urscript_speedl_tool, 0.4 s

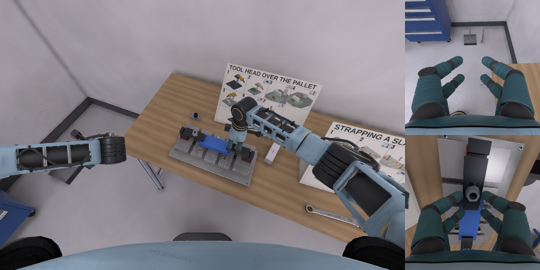R 137 673 380, -1 100 -4, -26 -4 -96, 29, tips 19 -23 131, 19 23 131, -19 23 131, -19 -22 131. L -389 559 290, -69 65 32, 42 0 91, 30, tips 18 23 131, 19 -23 131, -19 -23 131, -19 23 131. Base. Head 0 57. Camera 1588, 0 84 54, 100 0 0

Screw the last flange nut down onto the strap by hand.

speedl(in_tool([0.000, 0.008, 0.002, 0.00, 0.02, -0.42]), a=5) # right
rq_move(188) # right
set_thumb([0.000, 0.000, 0.000]) # right
set_index([0.000, 0.000, 0.000]) # right
set_middle([0.000, 0.000, 0.000]) # right
set_ring([0.000, 0.000, 0.000]) # right
speedl(in_tool([0.000, 0.000, 0.000, 0.00, 0.00, 0.00]), a=5) # left
rq_move(186) # left
set_thumb([0.000, 0.000, 0.000]) # left
set_index([0.000, 0.000, 0.000]) # left
set_middle([0.000, 0.000, 0.000]) # left
set_ring([0.000, 0.000, 0.000]) # left
set_base([0.000, 0.000, 0.000])
set_head([0.00, 0.00])
